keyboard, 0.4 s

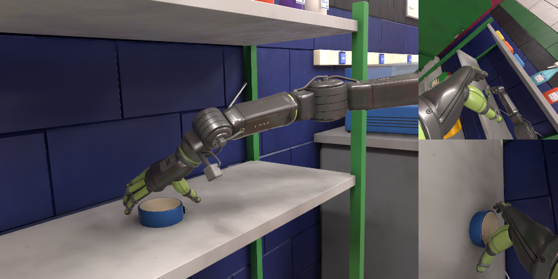R -110 274 791, -6 88 47, -98 3 -19, 96, tips 6 -25 115, 21 129 108, 3 126 111, -18 128 108, -32 124 85. L 325 12 449, -46 -6 89, 89 -3 46, 96, tips 15 12 123, 21 -106 124, 4 -106 125, -13 -107 122, -28 -104 102. Camera 1151, -1 15 99, 100 5 0

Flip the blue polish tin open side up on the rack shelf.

R> d9 r53 s43 thumb 4 -3 -2 middle 1 2 -1 ring 4 0 0 little 1 0 0
